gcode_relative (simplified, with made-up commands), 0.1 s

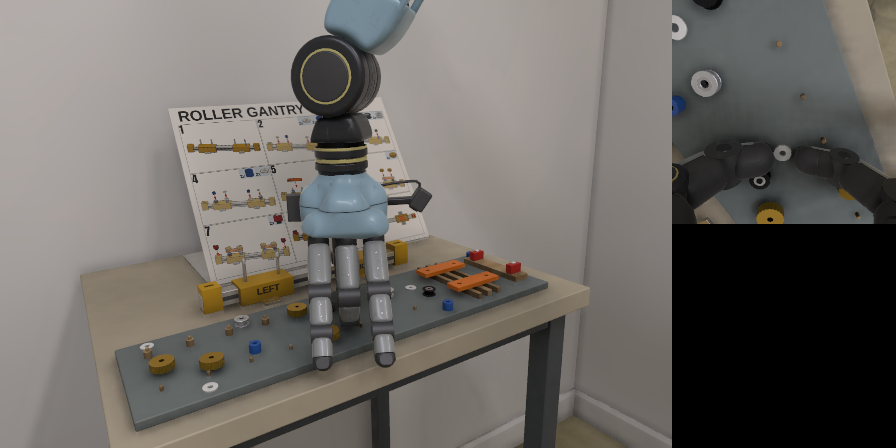R 709 -279 14, 0 0 -100, -19 98 0, 15, tips 0 -20 158, 30 125 157, 0 18 160, -30 125 157. Camera 618 261 272, 18 -95 -26, -98 -17 -5

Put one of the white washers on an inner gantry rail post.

G91 G1 X0.0 Y0.0 Z0.0 A0.0 B0.0 C0.0 S13.3
M100 (thumb) 0.0 1.5 -0.2
